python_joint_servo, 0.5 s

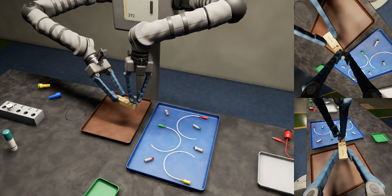R joints 85 37 -100 110 -125 32 -1, 557 51 976, 36 72 -59, 93 -28 23, 29. L joints 107 35 -110 103 -113 81 -106, 571 130 992, 23 -6 -97, -47 86 -17, 11. Camera 1322 423 1651, -74 -24 -63, -30 95 -1
right.servo_j([1.492, 0.641, -1.740, 1.924, -2.188, 0.557, -0.012])
right.gripper.move(0.029)
left.servo_j([1.873, 0.611, -1.920, 1.803, -1.966, 1.419, -1.847])
left.gripper.move(0.011)

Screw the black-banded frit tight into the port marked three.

right.servo_j([1.492, 0.641, -1.740, 1.923, -2.183, 0.553, -0.016])
right.gripper.move(0.019)
left.servo_j([1.939, 0.585, -2.012, 1.802, -1.892, 1.340, -2.787])
left.gripper.move(0.000)
